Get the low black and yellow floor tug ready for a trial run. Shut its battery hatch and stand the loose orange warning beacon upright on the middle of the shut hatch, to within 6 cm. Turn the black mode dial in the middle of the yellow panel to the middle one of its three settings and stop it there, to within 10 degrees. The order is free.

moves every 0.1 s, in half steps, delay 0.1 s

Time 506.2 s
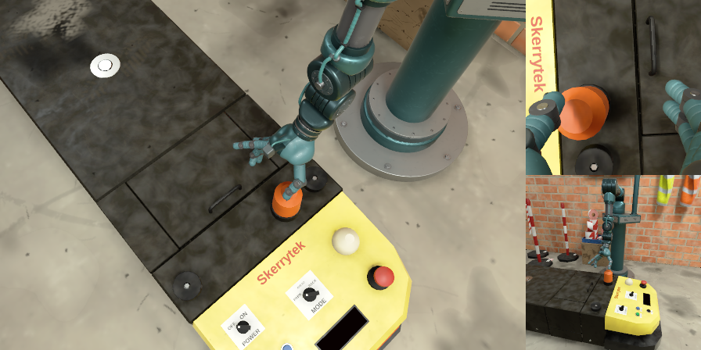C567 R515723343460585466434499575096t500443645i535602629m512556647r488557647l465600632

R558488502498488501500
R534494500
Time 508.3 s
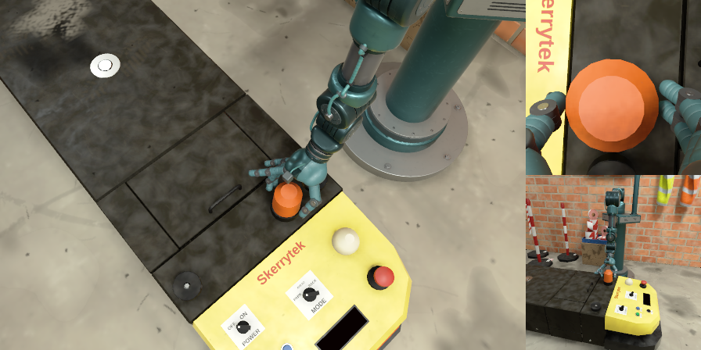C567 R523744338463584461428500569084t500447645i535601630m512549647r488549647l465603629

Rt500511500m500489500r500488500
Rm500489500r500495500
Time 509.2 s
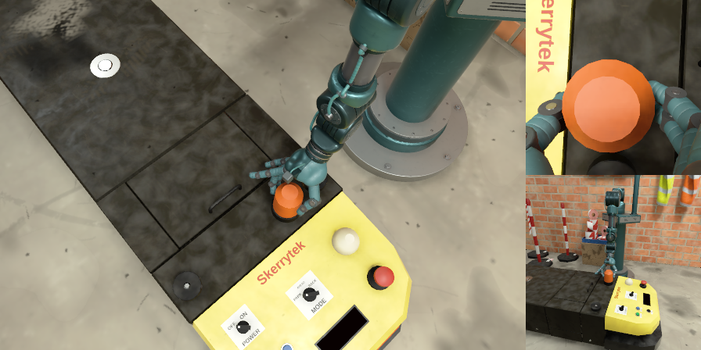C567 R523744338463584461428500569063t500455644i535596635m512535646r488536646l465599632

R485432506i500496503l500493505
R461422516500506500500m500487498l500493504
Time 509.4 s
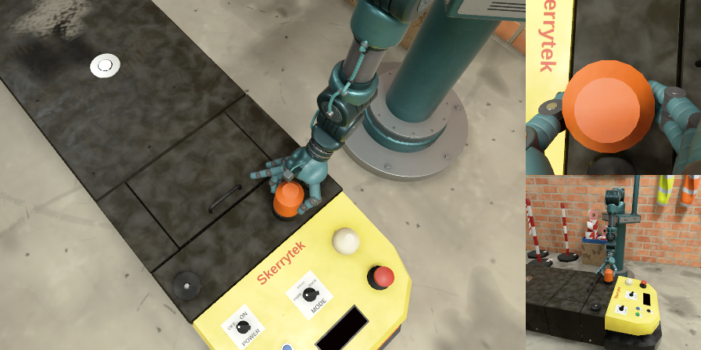C567 R523741338463584461428500569062t500455644i535592638m512535646r488536646l465595635

R433432527500510500500i500495503r500486498l500493504
R416450533500514500500i500498501l500493504
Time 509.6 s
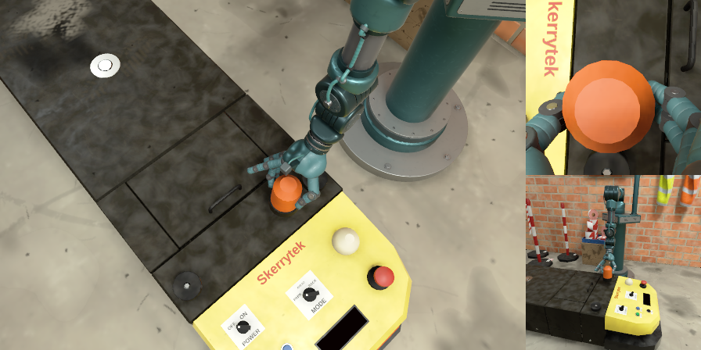C567 R519733339462584462429500570062t500455644i535591639m512535646r488536646l465591638

R404472540500516500500l500493504
R402484540500516500500i500498501l500493504
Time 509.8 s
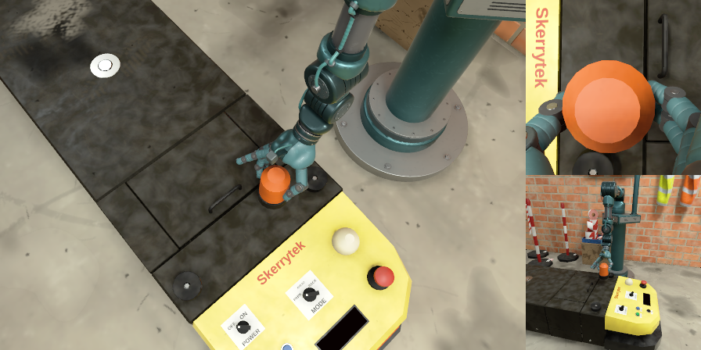C567 R511728343461584463432500573062t500455644i535587641m512535646r488536646l465587640

R400494541500516500500i500496502l500493504
R400500541500516500500
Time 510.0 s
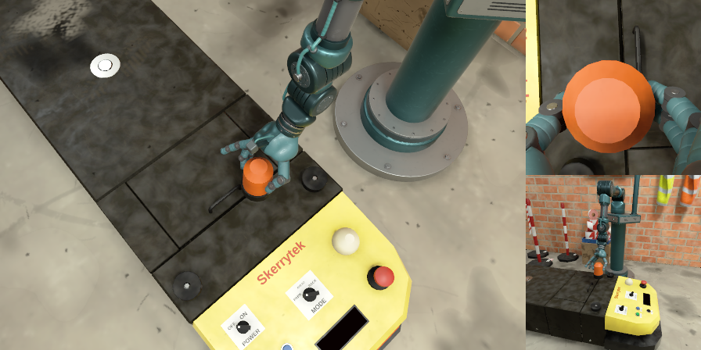C567 R501726347459584466436500577062t500455644i535588640m512535646r488536647l465583643

R402508540500516500500i500496502
R402516540501516502500i500496502
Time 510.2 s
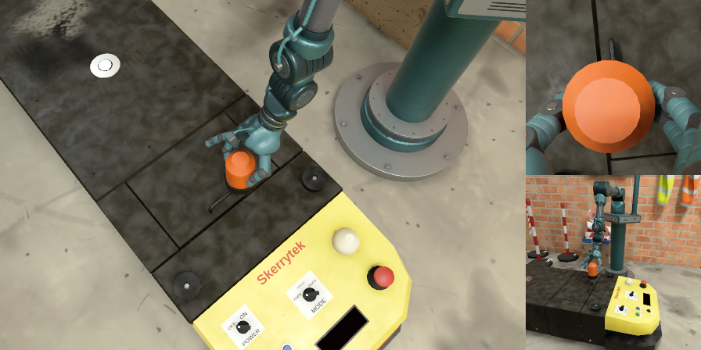C567 R491726351457584468440500580062t500455644i535585642m512535646r488536647l465579645

R407528536501516502500
R418544532500514500500i500496502
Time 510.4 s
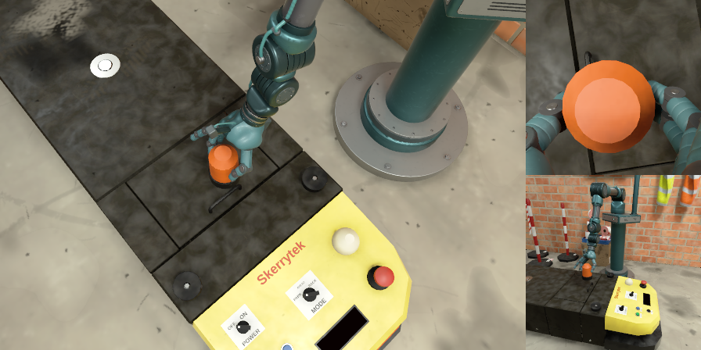C567 R481727355455584470445500584062t500455644i535583643m512535646r488536647l465578645

R439556525500510500500
R468564516
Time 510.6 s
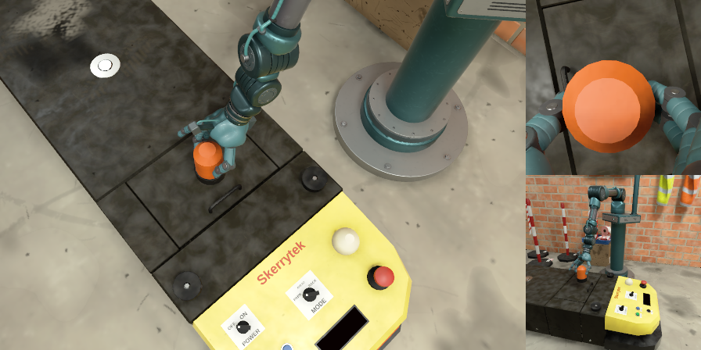C567 R472732358454584473449500586062t500455644i535581644m512535646r488536647l465578645

R488560507501502502500
R496546501
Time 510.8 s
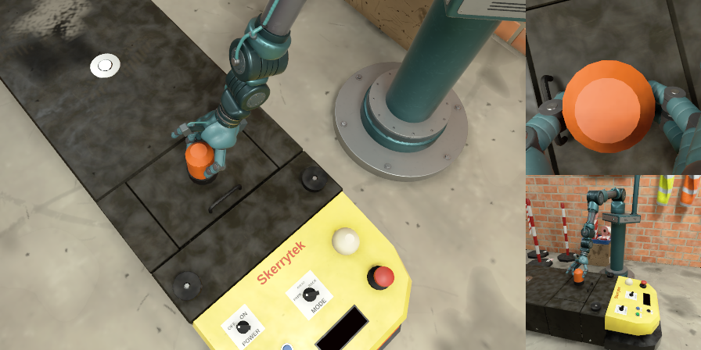C567 R468738360454585474451500587062t500455644i535580645m512535646r488536647l465578645

R500526500
R502510499
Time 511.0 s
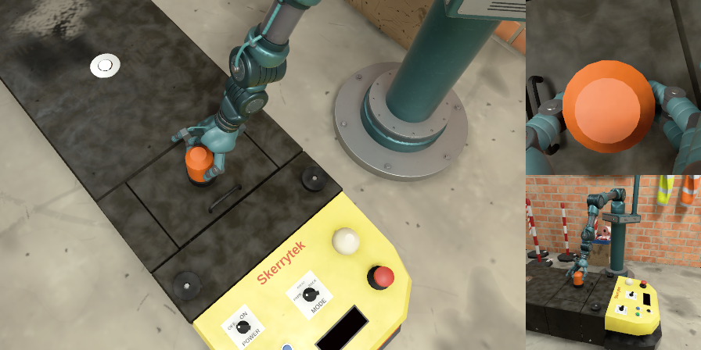C567 R467743360453584474451500587062t500455644i535579645m512535646r488536647l465578645

hold
hold
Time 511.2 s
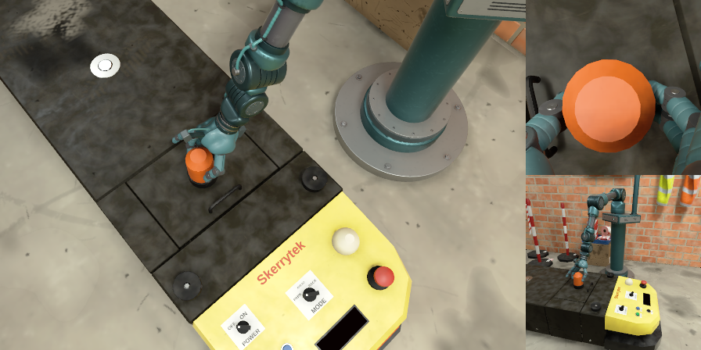C567 R468744360453584474451500587062t500455644i535579645m512535647r488536647l465578645

Rt500509499m500493499r500493499
Rt500499500m500499500r500499500
R500504500500498500500m500501500r500501500
hold
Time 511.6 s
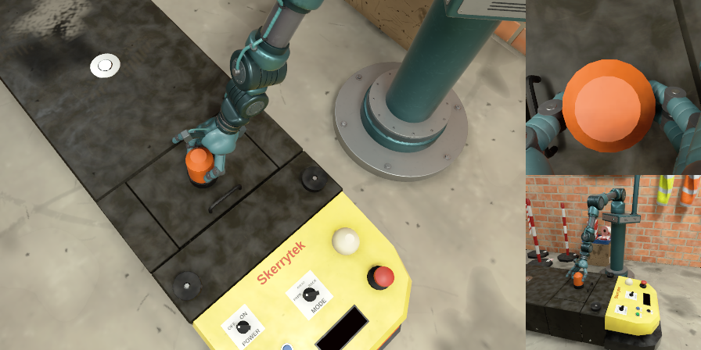C567 R468744360453584474451500587064t500454644i535579645m512536647r488537647l465578645

Rt500499500m500501500r500501500
R500500500500498500500m500501500r500501500
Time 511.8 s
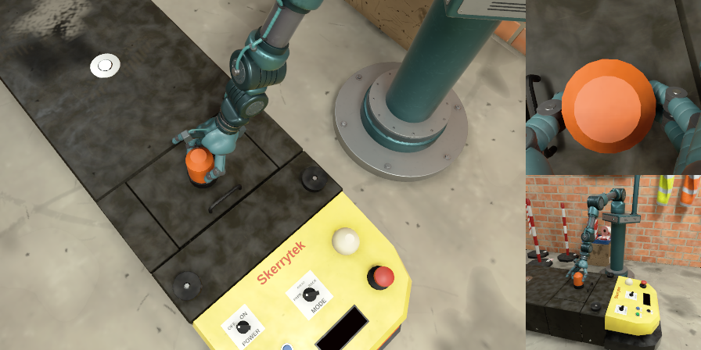C567 R468745360453584474451500587066t500453644i535579645m512537647r488538647l465578645

Rt500495500i500502499m500505500r500505500l500502499
R501494502t500491500i500512493m500513500r500512500l500513493
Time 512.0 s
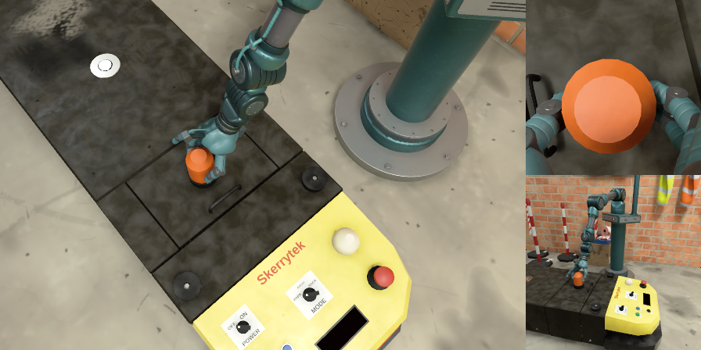C567 R468745360453584473450500587067t500453644i535579645m512537647r488539647l465578645

R508464504t500488500i500516490m500515500r500513500l500517490
R515428505500498500500t500492500i500516489m500511500l500517489
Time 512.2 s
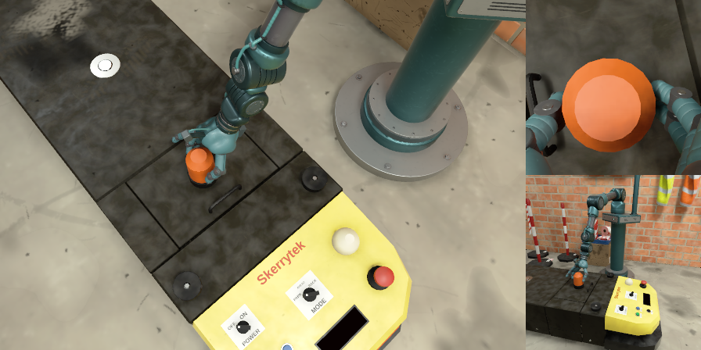C567 R468744361453584473450500587077t500449644i535585642m512544647r488545647l465585642

R526404497500494500500t500497500i500513491l500513490
R541404485501488502500i500509493l500509493
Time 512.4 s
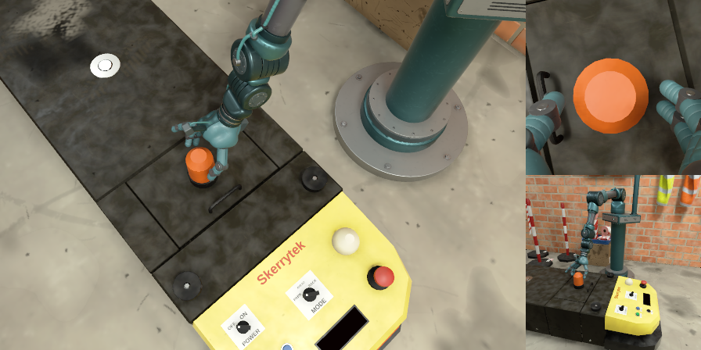C567 R470735361453584473449499586089t500444644i535595635m512551647r488551647l465595636

R556428460501476504500t500502500l500506495
R563454440502468506500i500502498
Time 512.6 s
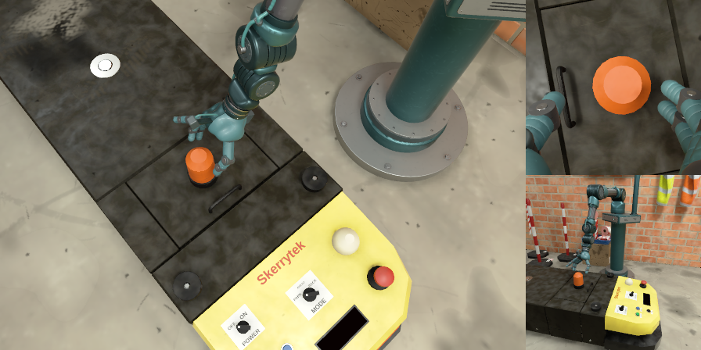C567 R474726359454584471445499583089t500445644i535601631m512552647r488552647l465601631

R565482429502464506500i500503497
R564494425502462506500i500503498l500501499
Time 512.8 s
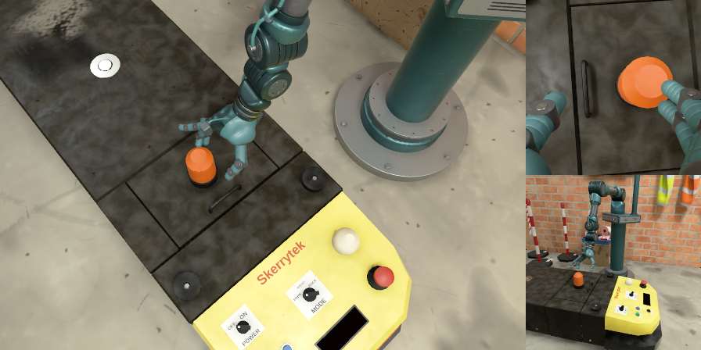C567 R481722352456583466435497576088t500446644i535599632m512552647r488552647l465601630

R562506424504462505500
R561512422502462506500i500503497l500502498
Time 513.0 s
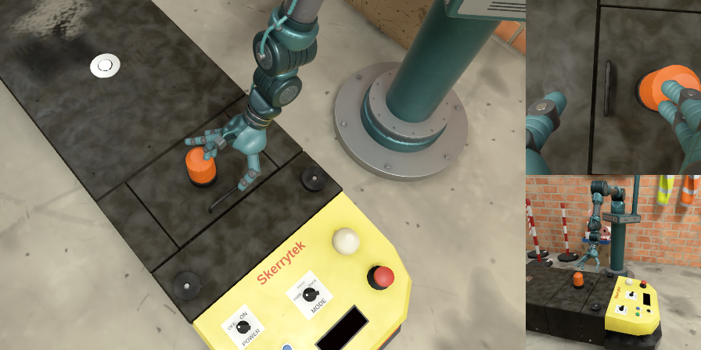C567 R488722345459582461426495567088t500446644i535601631m512552647r488552647l465601631

R561516422502462506500i500502498
R560518425502460506500
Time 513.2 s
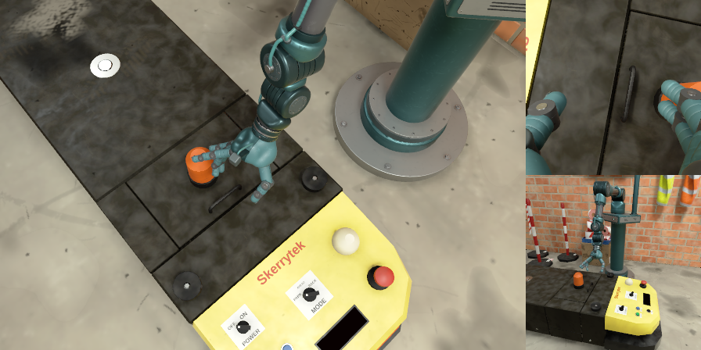C567 R494724337462582457418492557088t500446644i535602630m512552647r488552647l465601631

R559518423502460506500
R559520423502460506500
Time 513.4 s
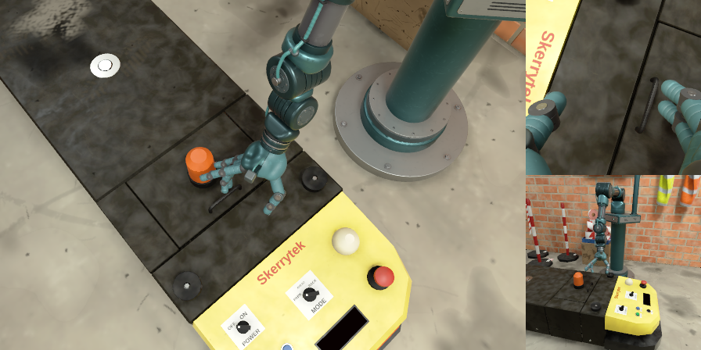C567 R500725329467582453411490545088t500446644i535602629m512552647r488552647l465601631

R559518423502460506500
R559518423502460506500l500503497
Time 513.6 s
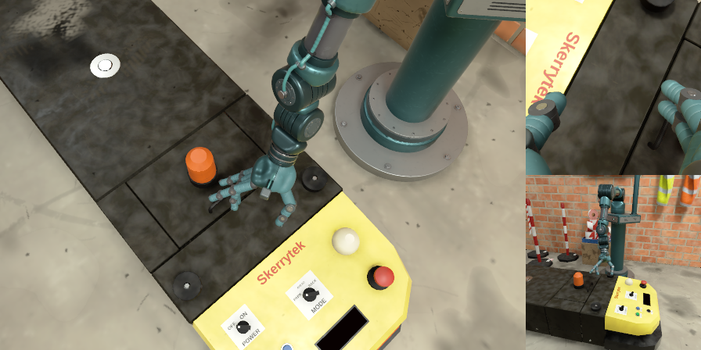C567 R506727321472582450406487532088t500446644i535602629m512552647r488552647l465601631

R559522423502462506500
R559524423502462506500
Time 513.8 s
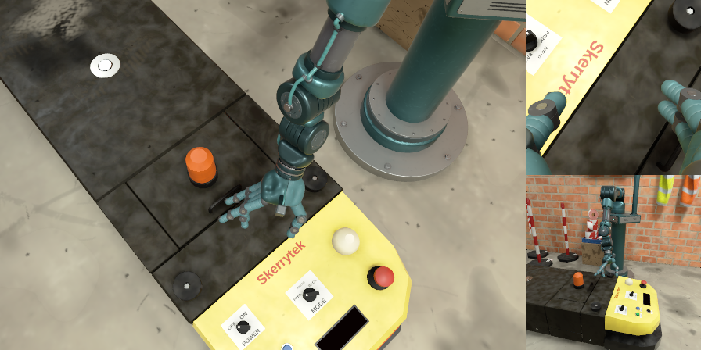C567 R512729313478582447403485518088t500446644i535603629m512552647r488552647l465601631

R558524425502462506500
R560526425502460506500
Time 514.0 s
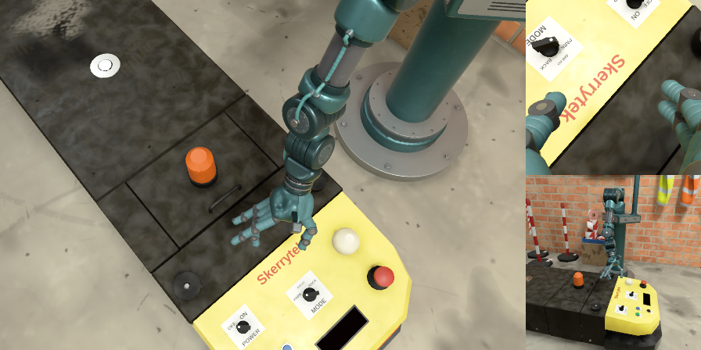C567 R518732305483582445402483505088t500446644i535603629m512552647r488552647l465601631

R560530425502460506500
R558536427502460506500
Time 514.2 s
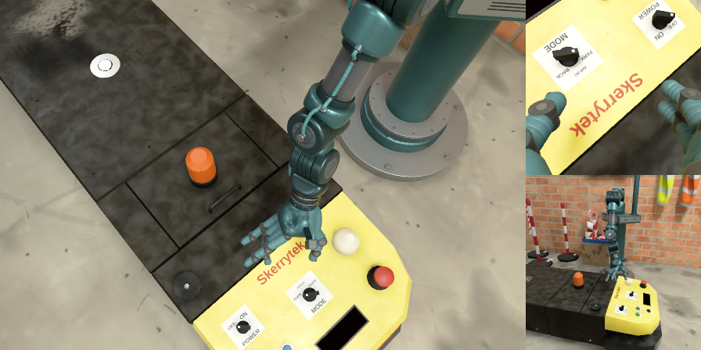C567 R524734298489582444402481491088t500446644i535603629m512552647r488552647l465601631

R555540435502464506500
R551542441501468504500
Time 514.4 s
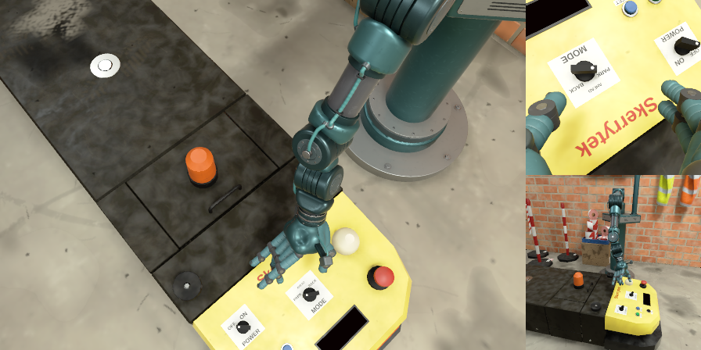C567 R530738291495582444405479478088t500446644i535603629m512552647r488552647l465601631

R541538451501474504500
R531530463501480502500
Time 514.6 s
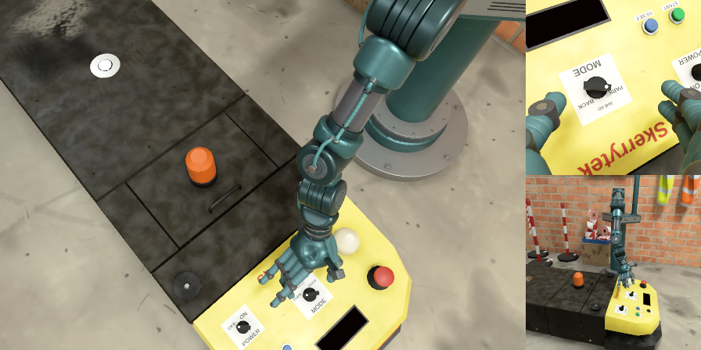C567 R535743285500583444408478467088t500446644i535603629m512552647r488552647l465601631

R516516481499488503500
R506506493
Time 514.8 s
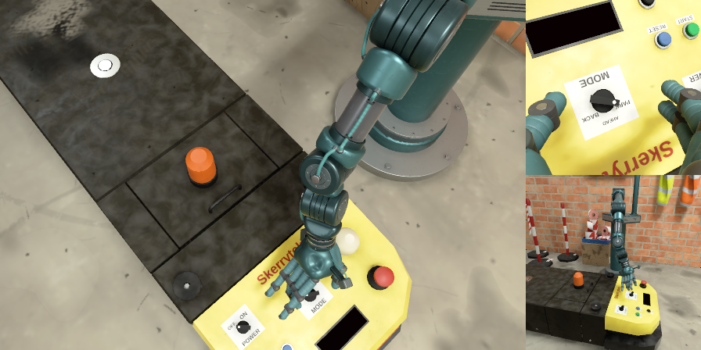C567 R538745281503583444411478461088t500446644i535603629m512552647r488552647l465601631

hold
hold
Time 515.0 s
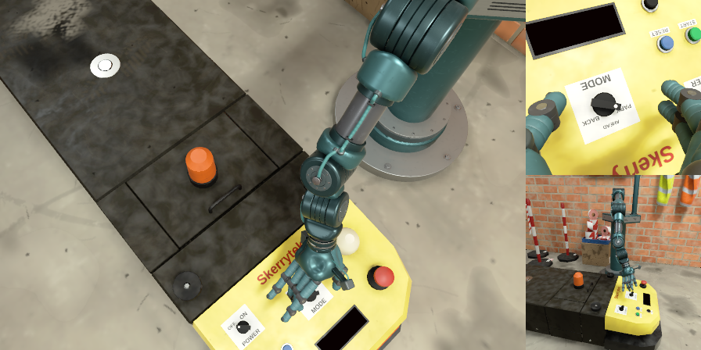C567 R538745281503583444411477461088t500446644i535603629m512552647r488552647l465601631

hold
R498508501t500504500m500497500r500496500l500502498
R498516501t500507500m500494500r500493500
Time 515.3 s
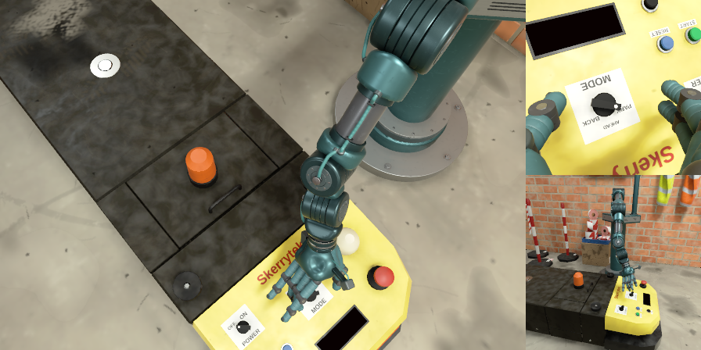C567 R538746281503583444411477461088t500446644i535603629m512552647r488552647l465601631

R499522503t500510500m500490500r500490500
R499522503t500510500m500489500r500489500
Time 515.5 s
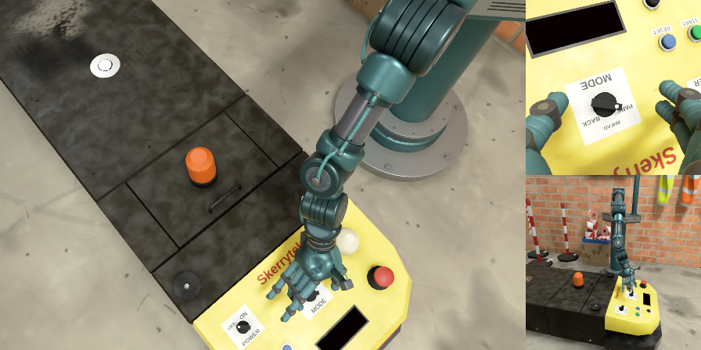C567 R538747281503583444411477461081t500449644i535603629m512548647r488548647l465600631

R499522503t500508500m500488500r500488500
R496520501t500507500m500488500r500489500
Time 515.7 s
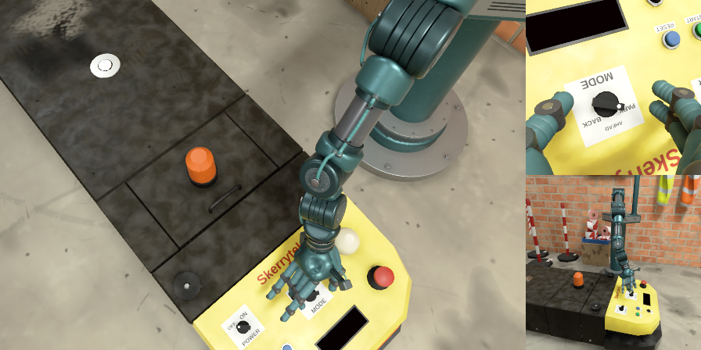C567 R538750282503583444411477461069t500454644i535603629m512542647r488541647l465600632

R499522503t500506500m500495500r500495500
R499522503t500507500m500495500r500495500
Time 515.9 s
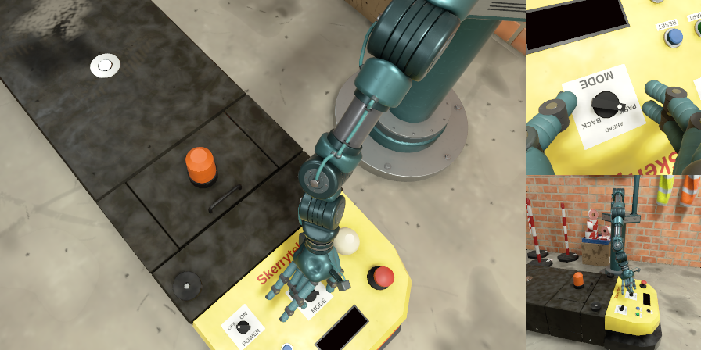C567 R538752282503583444411477461060t500457645i535603629m512535647r488535647l465600632

R499522503t500504500
R497522503t500505500
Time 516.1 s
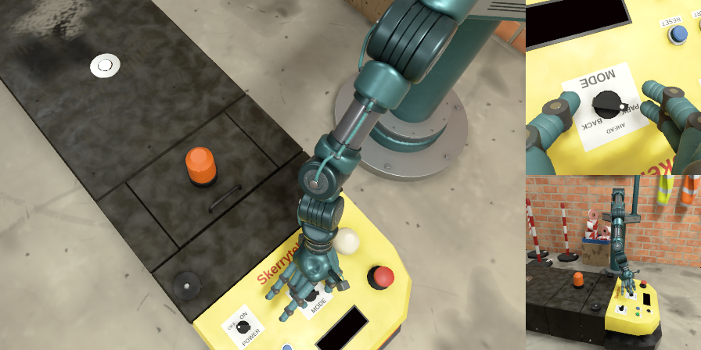C567 R538754282503583444411477461055t500460645i535603629m512533647r488533647l465600632

R498518501t500505500r500499500
R498516501t500505500
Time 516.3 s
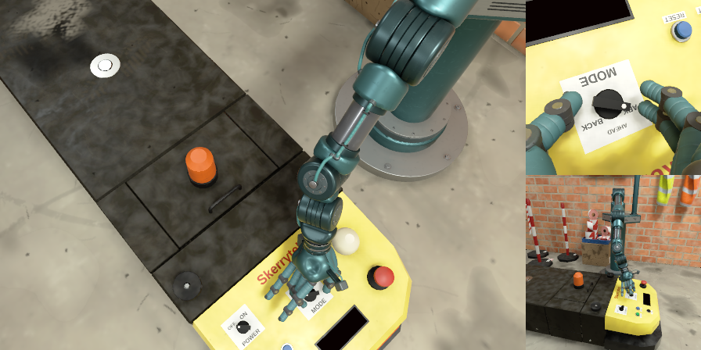C567 R537756282503583444411477461052t500461645i535603629m512532647r488532647l465600632

Rt500502500m500497500r500498500
Rt500508499i500496503m500493499r500493499l500500499
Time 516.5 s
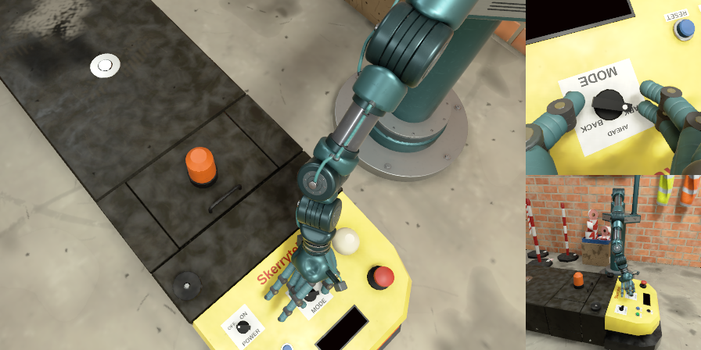C567 R537758282503583444411477461050t500464645i535603629m512532647r488532647l465600632

Rt500501500i500501500m500499500r500499500l500503497
R500500500t500502500m500502500r500502500
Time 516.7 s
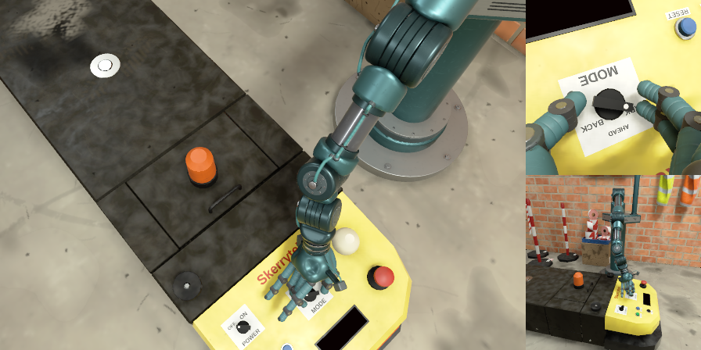C567 R537758282503583444411477461044t500466644i535601631m512528647r488528646l465599633

Ri500502498l500503498
Rt500504500m500496500r500496500l500504496
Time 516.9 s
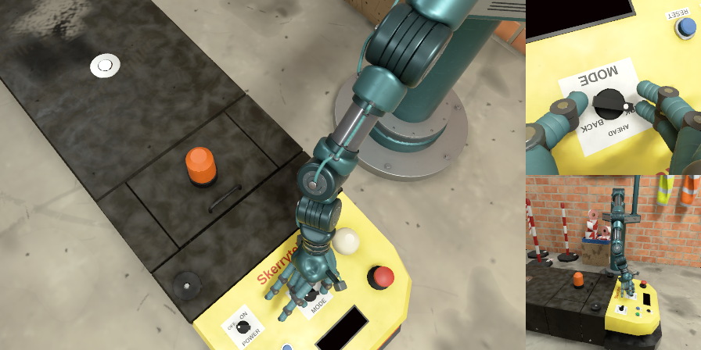C567 R537758282503583444411477461045t500466644i535602629m512530647r488530646l465599632

Rt500507500m500491500r500491500
Rt500510500m500488500r500488500
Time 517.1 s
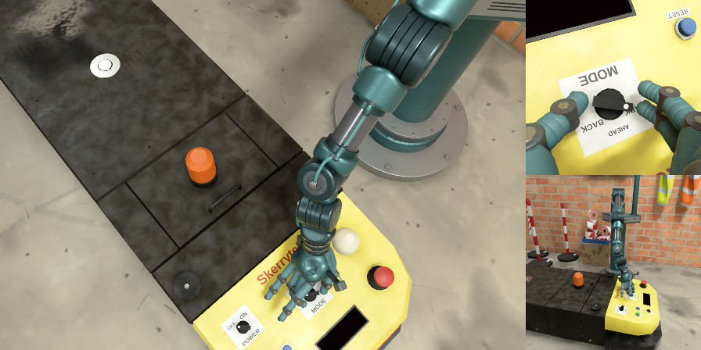C567 R537758282503583444411477461043t500467644i535602629m512529647r488529646l465601631

Rt500512500m500495500r500494500
Rt500505500m500495500r500501500
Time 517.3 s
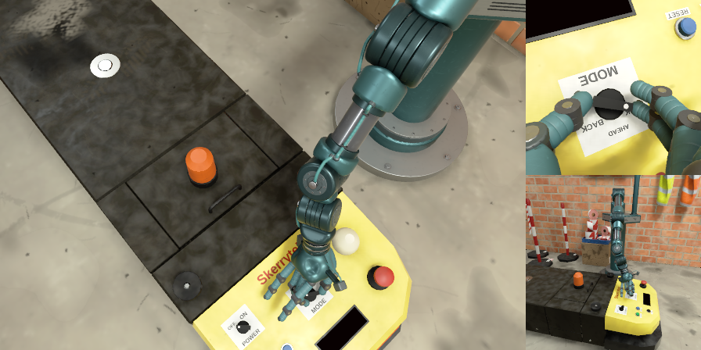C567 R537758282503583444411477461033t500472645i535602629m512522647r488523647l465602629

Rt500503499i500500501m500498499r500496499l500500501
Rt500507497i500498502m500494498r500491497l500497503
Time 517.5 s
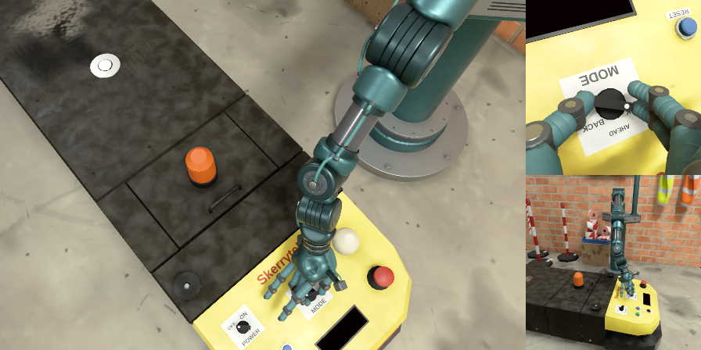C567 R538758282503583444411477461031t500473645i535602629m512520647r488525647l465602629

Rt500513495i500495505m500491496r500486496l500494505
R500500500500506500500t500512496i500494505m500493498r500488497l500494505
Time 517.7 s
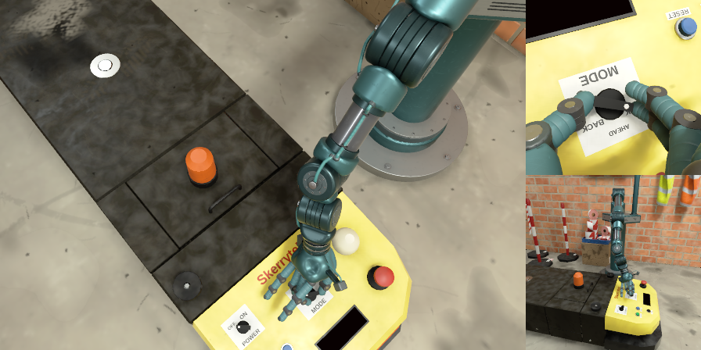C567 R537758282503583444411477461029t500473645i535602630m512517646r488523647l465601630

R500500500500518500500t500513496i500494505m500494499r500487497l500494505
R500498500499530498500t500514496i500494505m500496499r500486496l500494505
